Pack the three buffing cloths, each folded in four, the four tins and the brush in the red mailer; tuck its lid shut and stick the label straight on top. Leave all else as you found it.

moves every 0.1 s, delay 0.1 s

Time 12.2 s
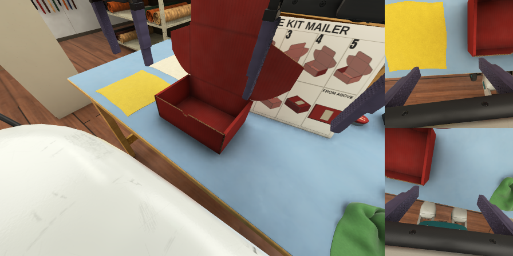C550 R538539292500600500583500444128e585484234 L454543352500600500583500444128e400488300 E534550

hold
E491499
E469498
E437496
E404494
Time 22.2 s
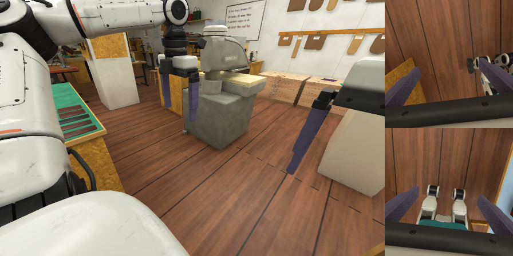C532 R553547276500600500567500425128e586492211 L486551355500600500567500425128e423496320 E549532

B547500500
B552500500
B557499500
B560499499
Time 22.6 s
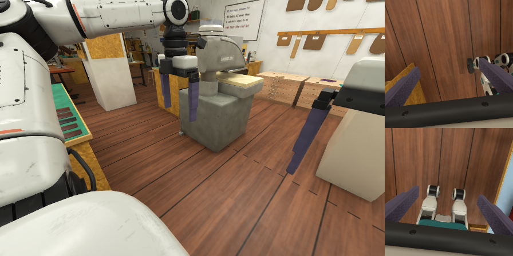C532 R553547276500600500567500425128e587492211 L486551355500600500567500425128e424496321 E549532

B564500499
B567501500
B569500500
B570500500
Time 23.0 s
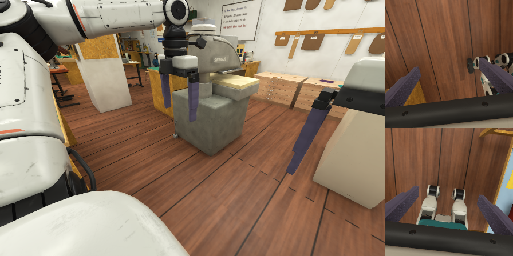C532 R553547276500600500567500425128e588492211 L486551355500600500567500425128e424496321 E549532

B571500500
B572500500
R500500500 B572500500
B570500500
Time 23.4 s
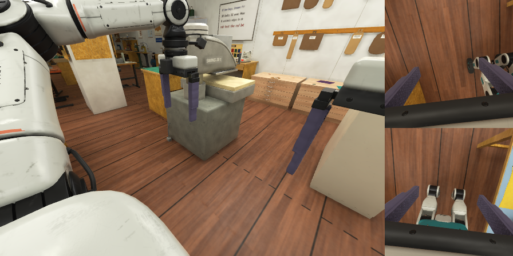C532 R553547276500600500567500425128e588492212 L486551355500600500567500425128e424496321 E549532

B568500500
B565500500
B562500500
B558500499
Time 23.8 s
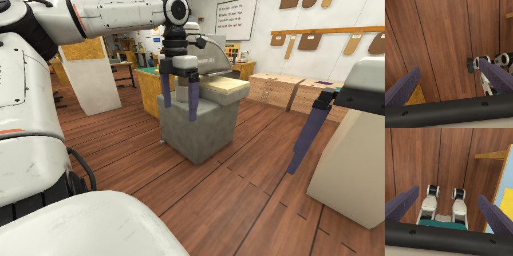C532 R553547276500600500567500425128e587492211 L486551355500600500567500425128e424495321 E549532

B554500499
B549500500
B544500500
B538500500
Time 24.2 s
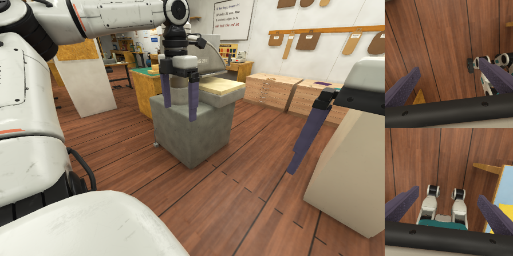C532 R553547276500600500567500425128e586492210 L486551355500600500567500425128e423495320 E549532

B532500500
B525500500
B519500500
B512500500
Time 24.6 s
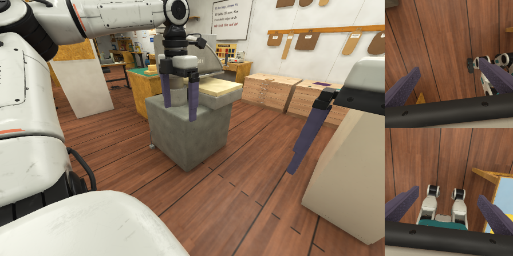C532 R553547276500600500567500425128e585492209 L486551355500600500567500425128e422495319 E549532

hold
B501500497
B501500491
B502500484
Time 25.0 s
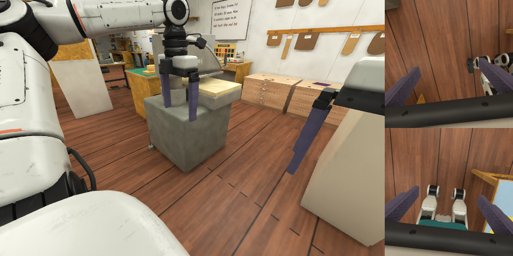C532 R553547276500600500567500425128e585492209 L486551355500600500567500425128e422496319 E549532

B503500478
B504500471
B505500464
R501500500 L501500500 B505500458
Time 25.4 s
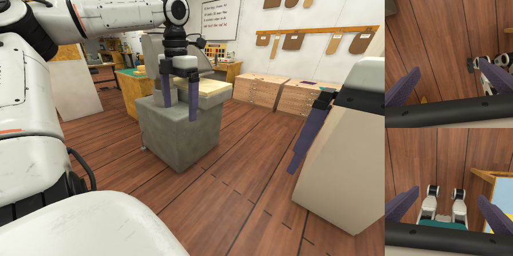C532 R553547276500600500567500425128e585492208 L486551355500600500567500425128e423496320 E549532

B506499453
B507499448
R501500499 L501500500 B507500442
B507500437
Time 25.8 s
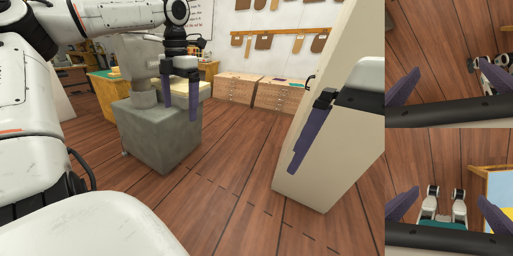C532 R553547276500600500567500425128e585492207 L486551355500600500567500425128e424495321 E549532

B508500433
B509499429
L501500500 B509499426
B510499423
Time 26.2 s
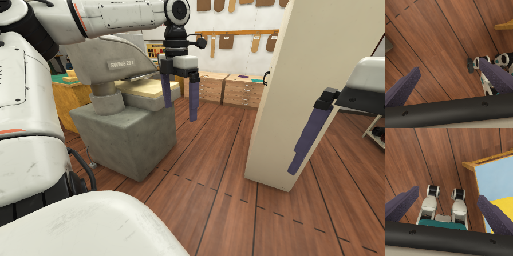C532 R553547276500600500567500425128e585492206 L486551355500600500567500425128e425495321 E549532

B510500420
B510499418
B510499417
B510499417
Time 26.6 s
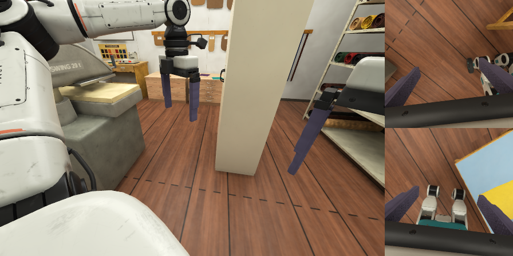C532 R553547276500600500567500425128e585492206 L487551355500600500567500425128e426495321 E549532

B510499417
B510499417
B510500417
B510500419
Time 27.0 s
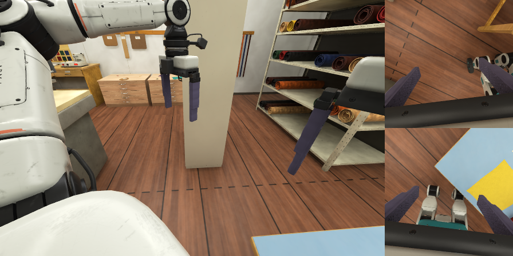C532 R553547276500600500567500425128e585492206 L487551355500600500567500425128e426495321 E549532

B509499421
B509499424
R500500499 B509499427
B509500431
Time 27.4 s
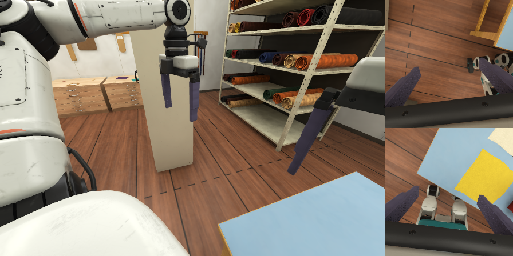C532 R553547276500600500567500425128e585492206 L487551355500600500567500425128e425495321 E549532

B508500435
B507500439
B507499444
B506499449
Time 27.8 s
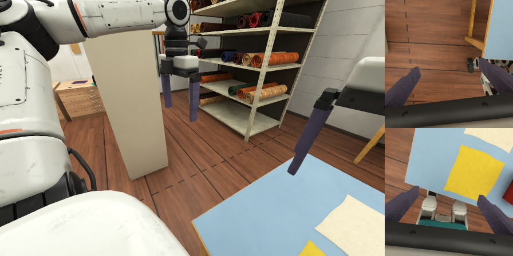C532 R553547276500600500567500425128e585492207 L487551355500600500567500425128e425495320 E549532

L499500500 B505500455
B505500461
B504500468
R500500501 B503500474
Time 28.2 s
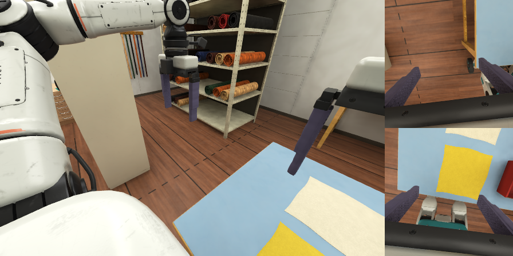C532 R553547276500600500567500425128e585492208 L486551355500600500567500425128e423495320 E549532

B502500480
L499500500 B502500487
R499500500 L499500500 B501500494
hold
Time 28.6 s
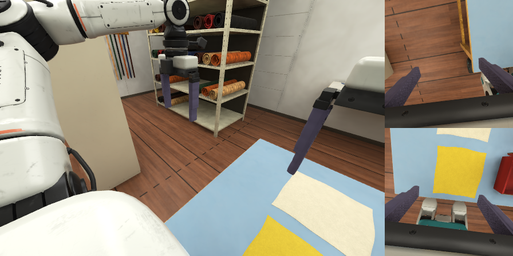C532 R553547276500600500567500425128e585492209 L486551355500600500567500425128e422495319 E549532

hold
hold
hold
hold
E489504
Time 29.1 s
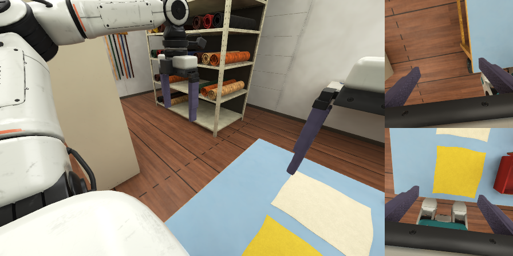C532 R553547276500600500567500425128e585492209 L486551355500600500567500425128e421496319 E549532

E465513
E431525
E398537
E375546
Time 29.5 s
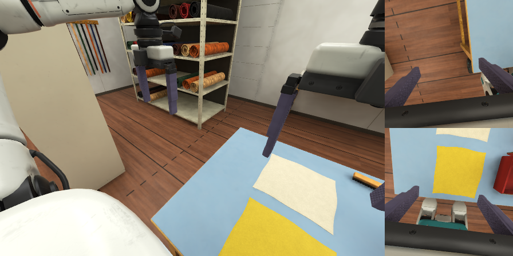C537 R539545288500600500583500443128e586489231 L455549349500600500583500444128e401493298 E535537

E366550
E371548
E391541
E423529
